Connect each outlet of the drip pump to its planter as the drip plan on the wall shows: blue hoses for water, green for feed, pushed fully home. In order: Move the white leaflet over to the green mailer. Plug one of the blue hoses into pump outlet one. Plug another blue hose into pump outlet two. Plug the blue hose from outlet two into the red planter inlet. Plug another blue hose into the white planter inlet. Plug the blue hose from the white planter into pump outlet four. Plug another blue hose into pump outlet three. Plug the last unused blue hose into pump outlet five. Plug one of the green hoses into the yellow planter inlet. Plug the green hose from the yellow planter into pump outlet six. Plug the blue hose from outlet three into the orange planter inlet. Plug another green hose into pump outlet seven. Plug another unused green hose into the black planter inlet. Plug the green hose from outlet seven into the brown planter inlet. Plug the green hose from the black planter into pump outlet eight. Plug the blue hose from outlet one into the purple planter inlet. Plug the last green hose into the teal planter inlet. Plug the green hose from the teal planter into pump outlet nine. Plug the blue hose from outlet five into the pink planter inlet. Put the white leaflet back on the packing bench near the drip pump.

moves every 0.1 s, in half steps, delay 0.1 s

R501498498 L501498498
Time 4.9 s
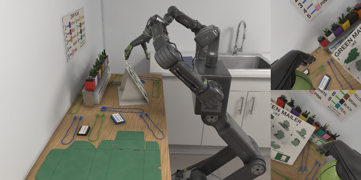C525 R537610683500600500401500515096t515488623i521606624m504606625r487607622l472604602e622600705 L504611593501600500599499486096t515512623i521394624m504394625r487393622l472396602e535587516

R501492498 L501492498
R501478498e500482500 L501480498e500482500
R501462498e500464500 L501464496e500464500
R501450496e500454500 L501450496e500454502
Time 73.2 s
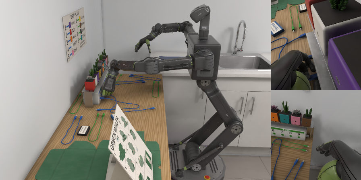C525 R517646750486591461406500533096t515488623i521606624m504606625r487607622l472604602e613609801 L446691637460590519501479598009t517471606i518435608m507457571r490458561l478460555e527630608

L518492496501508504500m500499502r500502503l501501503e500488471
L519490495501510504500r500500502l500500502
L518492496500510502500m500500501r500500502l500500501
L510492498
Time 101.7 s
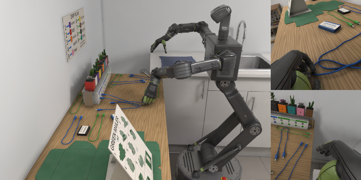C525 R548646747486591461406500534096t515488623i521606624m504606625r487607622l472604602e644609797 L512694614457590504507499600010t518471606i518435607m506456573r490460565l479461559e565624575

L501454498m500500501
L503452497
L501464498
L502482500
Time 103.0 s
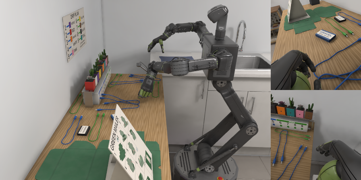C525 R537646748485591461406499534096t515488623i521606624m504606625r487607622l472604602e629608798 L500685615457590504507499600010t518471606i518436607m506456574r490460566l479461559e551620575

B545500499
B538500499
B527500500
B513500500
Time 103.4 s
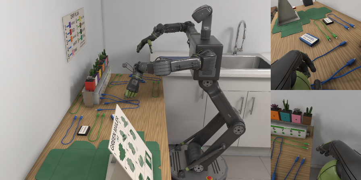C525 R517647749486591461406500534096t515488623i521606624m504606625r487607622l472604602e613609800 L481686617458591504507500600010t518471606i518436607m506456574r490460566l479461559e535620576

hold
hold
hold
hold
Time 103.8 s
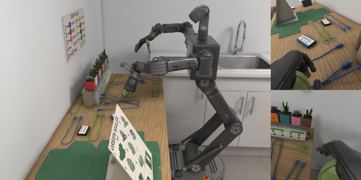C525 R517646749485591461406499534096t515488623i521606624m504606625r487607622l472604602e613609800 L481684617457590504507499600010t518471606i518436607m506456574r490460566l479461559e534620576

hold
hold
hold
L505496497500500500500
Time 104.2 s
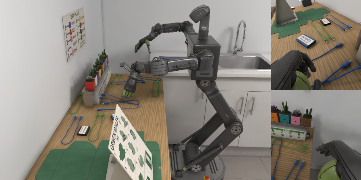C525 R516647750486591461406500534096t515488623i521606624m504606625r487607622l472604602e613609800 L479685617457590504507499600010t518471606i518436607m506456574r490460566l479461559e534620576

hold
Lt499502500i499497500
L488498494500502500500t499513502i498486500
L475498487t498516503i498485503
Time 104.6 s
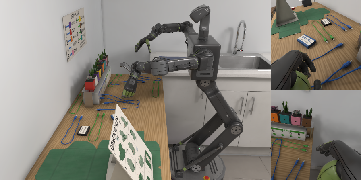C525 R516646749486591461406500534096t515488623i521606624m504606625r487607622l472604602e613609800 L480685617458590504508500600012t517472606i517434608m506456574r490460566l479461559e534620576

L465496483500504500500i498489503
L465496481
L465496481500504500500
L465496481500506502500
